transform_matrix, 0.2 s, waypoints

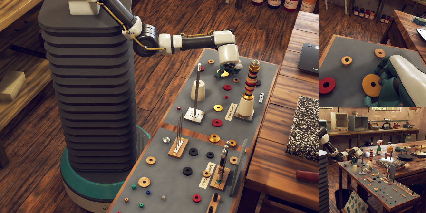R 533 -107 864, -24 22 -95, 68 73 0, 37, tips 16 11 113, 15 83 114, 6 43 74, -10 40 66, -21 39 60. Base. Camera 243 -1447 1895, 1 74 -67, 100 -1 1
matrix: -0.693 0.680 -0.240 0.533 0.642 0.734 0.221 -0.107 0.327 -0.001 -0.945 0.864; gripper: 0.037; thumb: 0.016 0.011 0.113; index: 0.015 0.083 0.114; middle: 0.006 0.043 0.074; ring: -0.010 0.040 0.066; little: -0.021 0.039 0.060
base: 0.000 0.000 0.000

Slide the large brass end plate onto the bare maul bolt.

matrix: -0.694 0.679 -0.239 0.533 0.642 0.734 0.223 -0.107 0.327 0.001 -0.945 0.860; gripper: 0.036; thumb: 0.015 0.013 0.110; index: 0.015 0.080 0.111
